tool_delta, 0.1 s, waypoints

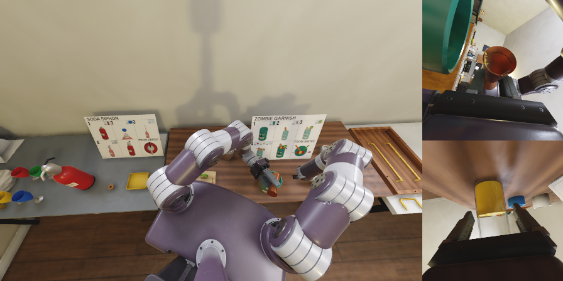R 634 797 253, 80 59 8, -11 0 99, 86. L 282 645 167, 46 -16 -87, 13 -96 25, 33. Base. Camera 856, 0 84 54, 100 0 0

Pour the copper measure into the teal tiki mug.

R500500499500500500500 L500499500500500500490 B500500500
